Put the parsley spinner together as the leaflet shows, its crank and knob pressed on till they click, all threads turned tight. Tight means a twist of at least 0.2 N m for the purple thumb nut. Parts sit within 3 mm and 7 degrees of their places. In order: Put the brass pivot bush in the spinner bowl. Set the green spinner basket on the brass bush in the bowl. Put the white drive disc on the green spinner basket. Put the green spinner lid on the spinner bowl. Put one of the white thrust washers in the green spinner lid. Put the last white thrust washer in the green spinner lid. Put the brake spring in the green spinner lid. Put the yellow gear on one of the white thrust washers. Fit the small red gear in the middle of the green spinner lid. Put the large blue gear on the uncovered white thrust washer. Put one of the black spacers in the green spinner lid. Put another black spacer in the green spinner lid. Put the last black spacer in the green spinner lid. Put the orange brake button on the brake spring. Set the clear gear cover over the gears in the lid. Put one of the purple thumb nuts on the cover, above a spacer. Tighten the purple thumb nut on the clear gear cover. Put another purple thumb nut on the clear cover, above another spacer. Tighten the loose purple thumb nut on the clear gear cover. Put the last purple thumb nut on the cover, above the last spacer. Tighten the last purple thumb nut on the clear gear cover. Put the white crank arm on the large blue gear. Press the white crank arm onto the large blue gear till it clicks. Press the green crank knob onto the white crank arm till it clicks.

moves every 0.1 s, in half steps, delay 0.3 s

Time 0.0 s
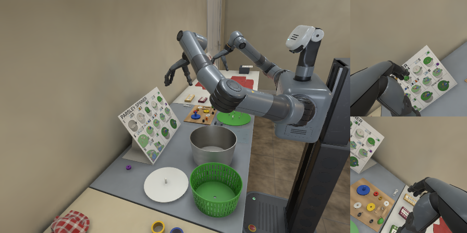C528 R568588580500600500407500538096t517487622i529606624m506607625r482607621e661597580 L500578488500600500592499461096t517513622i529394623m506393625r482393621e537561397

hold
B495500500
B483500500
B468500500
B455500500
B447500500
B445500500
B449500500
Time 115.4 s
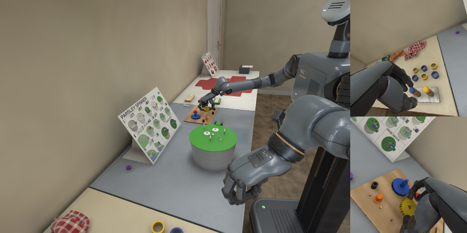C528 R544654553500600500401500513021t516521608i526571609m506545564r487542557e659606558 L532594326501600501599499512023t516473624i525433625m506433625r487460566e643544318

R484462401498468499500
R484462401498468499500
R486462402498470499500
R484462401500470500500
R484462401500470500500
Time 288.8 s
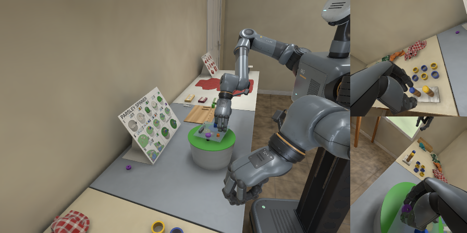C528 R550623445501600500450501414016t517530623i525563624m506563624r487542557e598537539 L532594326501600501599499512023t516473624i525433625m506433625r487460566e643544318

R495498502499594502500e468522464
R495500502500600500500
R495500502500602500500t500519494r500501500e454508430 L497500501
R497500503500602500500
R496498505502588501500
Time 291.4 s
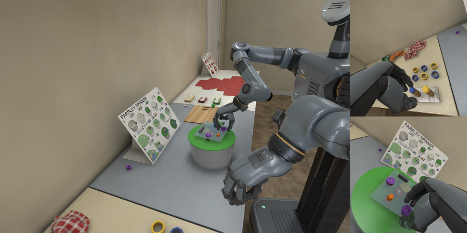C528 R549623445501600499416501554030t516523624i526569625m506570624r487540566e584552519 L532594326501600501599499512023t516473624i525433625m506433625r487460566e643544318

R501502503500502500500e505564502
Re504540500
R500500500
hold
hold
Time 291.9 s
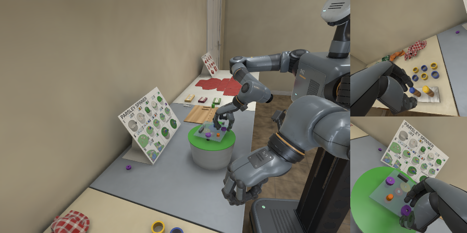C528 R549623445501600499416501554031t516523624i526570625m506570624r487540566e584571522 L532594326501600501599499512023t516473624i525433625m506433625r487460566e643544318

hold
R500500500500496500500
R500500500500472500500e505464519
R502500501500446500500e514448543
R502498501500420500500e531472568 L501500503
R502500501500400500500
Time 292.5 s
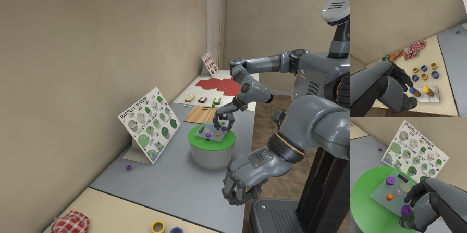C528 R549624445501600499414501551031t516523624i526570625m506570624r487540566e585573522 L532594326501600501599499512023t516473624i525433625m506433625r487460566e643543318

R502500501500392500500
R502500501498394499500
R502500501498402499500e541472551
R500498500498408499500
R500498500498418499500
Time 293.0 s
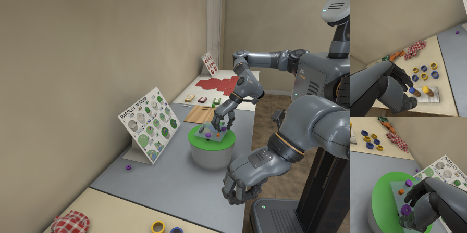C528 R550624445501600501405502470031t516523624i526570625m506570624r487540566e593565539 L532594326501600501599499512023t516473624i525433625m506433625r487460566e643544318

R500498500498426499500
R500498500498434499500
R500498500498440499500
R500498500500438500500
R500500500500434500500
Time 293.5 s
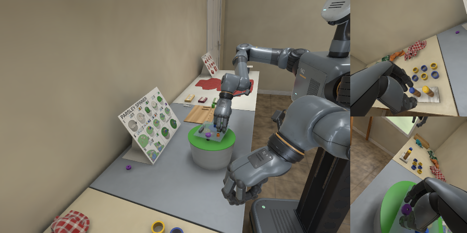C528 R550623445501600501453501412031t516523624i526570625m506570624r487540566e599557546 L532594326501600501599499512023t516473624i525433625m506433625r487460566e643543318

R500500500500428500500
R502500501501418498500
R502500501501406498500
R500500500501398498500e454528425
R500500500500392500500
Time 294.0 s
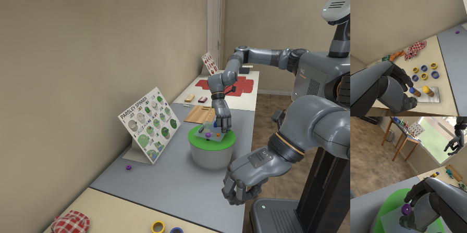C528 R549623445500600500514500401031t516523624i526570625m506570624r487540566e595559541 L532594326501600501599499512023t516473624i525433625m506433625r487460566e643543318

R501500498500394500500e460506408
R502500501503410499500e470490419
R501500503504430500500
R499500502504462502500
hold
